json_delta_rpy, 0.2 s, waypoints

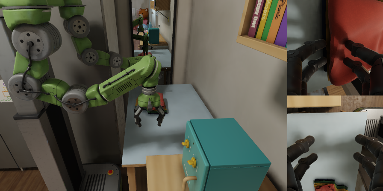R 443 -174 976, -1 0 -100, -100 0 1, 70, tips 18 -43 147, 18 43 147, -18 43 147, -18 -43 147. L 492 371 830, -1 -39 -92, 0 -92 39, 31, tips 18 24 147, 18 -23 147, -18 -23 147, -18 24 147. Base. Camera 407 -785 1444, 2 88 -48, 100 -4 -2

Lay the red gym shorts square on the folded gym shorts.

{"right": {"position": {"x": 0.3, "y": 0.0, "z": -0.1}, "rotation": {"roll": 0.1, "pitch": 0.0, "yaw": 0.0}, "grip": 0.56, "thumb": {"thumb_x": 0.0, "thumb_y": -0.2, "thumb_z": 0.0}, "index": {"index_x": 0.0, "index_y": 0.4, "index_z": 0.0}, "middle": {"middle_x": 0.0, "middle_y": 0.4, "middle_z": 0.0}, "ring": {"ring_x": 0.0, "ring_y": -0.3, "ring_z": 0.1}}, "left": {"position": {"x": 0.9, "y": 3.2, "z": 1.3}, "rotation": {"roll": 2.0, "pitch": -0.3, "yaw": 0.0}, "grip": 0.28, "thumb": {"thumb_x": 0.0, "thumb_y": 3.8, "thumb_z": 0.0}, "index": {"index_x": 0.0, "index_y": -3.7, "index_z": 0.0}, "middle": {"middle_x": 0.0, "middle_y": -2.9, "middle_z": 0.1}, "ring": {"ring_x": 0.0, "ring_y": 3.8, "ring_z": 0.0}}}
